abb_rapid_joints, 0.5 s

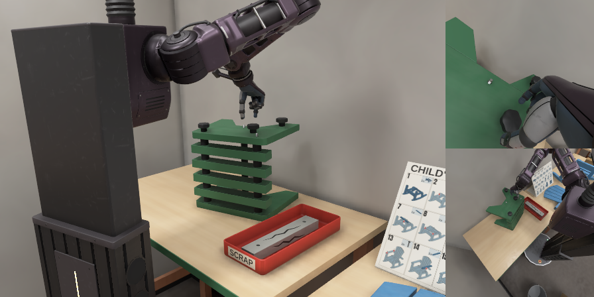R joints 120 37 -130 126 63 -65 107, 461 -118 1075, -8 2 -100, 98 -20 -8, 35, tips 12 7 105, 12 71 106, 5 36 62, -9 34 55, -18 33 50. Torso joints 762. Base. Camera -625 -671 1290, 83 50 -26, 51 -86 -4
MoveAbsJ [120.2,37.0,-130.2,126.3,62.5,-64.9,107.2], vmax, fine, tool0;
g_MoveTo 34.8;
Set_thumb [12.4,6.5,104.7];
Set_index [12.2,71.4,105.6];
Set_middle [5.4,36.4,62.1];
Set_ring [-8.7,33.9,55.0];
Set_little [-18.2,32.6,49.8];
Set_torso [762.2];
Set_base [0.0,0.0,0.0];

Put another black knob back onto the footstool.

MoveAbsJ [118.9,38.3,-131.3,126.4,59.7,-65.4,108.5], vmax, fine, tool0;
g_MoveTo 35.0;
Set_thumb [12.0,6.4,104.6];
Set_index [12.2,71.3,105.6];
Set_middle [5.4,36.4,62.2];
Set_ring [-8.8,33.8,55.1];
Set_little [-17.6,32.7,49.4];
